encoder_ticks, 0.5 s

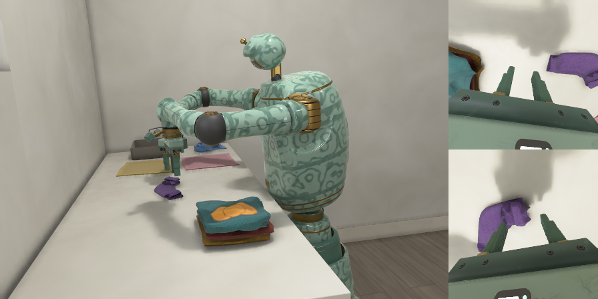R joints 110 46 -105 105 -116 94 -114, 511 -218 880, 2 1 -100, -59 -81 -2, 65. L joints 101 24 -84 98 -130 118 45, 500 72 933, 0 0 -100, 17 -99 0, 35. Torso joints 239. Base. Camera 506 1371 1282, -13 -97 -22, -99 15 -6
3295,2569,857,3241,725,3118,751,65,3200,2316,1090,3164,569,3385,2555,35,239,0,0,2048

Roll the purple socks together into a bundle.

3287,2626,869,3285,724,3084,756,65,3200,2316,1089,3164,568,3386,2555,35,239,0,0,2048
